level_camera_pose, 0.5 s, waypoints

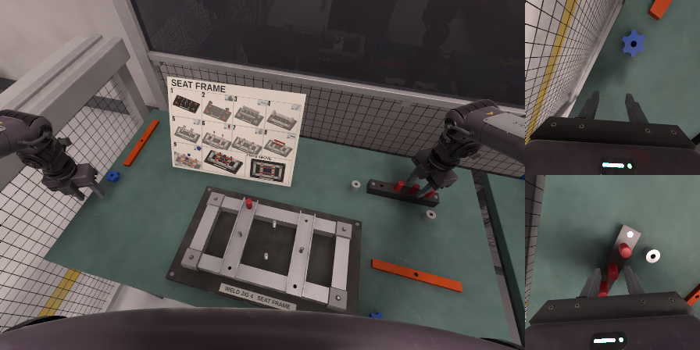R 473 668 409, 0 100 0, 26 0 -97, 42. L -517 668 381, 0 100 1, 98 0 18, 47. Base. Head 3 56. Camera 714, 0 83 56, 100 0 0
R618667352500600500526500403042 L371667345500600501598500518047 B500500500 E500500

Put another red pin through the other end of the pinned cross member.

R618668352500600499527499404002
